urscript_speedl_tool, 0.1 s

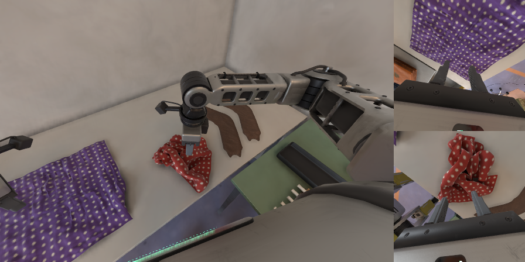R -24 380 248, -10 99 0, 1 0 100, 55. L -450 359 76, -28 95 -9, 81 18 -56, 45. Base. Head -17 52. Camera 1342, 0 78 62, 100 0 0

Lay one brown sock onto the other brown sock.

speedl(in_tool([-0.140, 0.071, -0.004, -0.01, -0.10, 0.00]), a=5) # right
rq_move(128) # right
speedl(in_tool([0.000, 0.000, 0.000, 0.00, 0.00, 0.00]), a=5) # left
rq_move(151) # left
set_base([0.000, 0.000, 0.00])
set_head([0.00, 0.00])
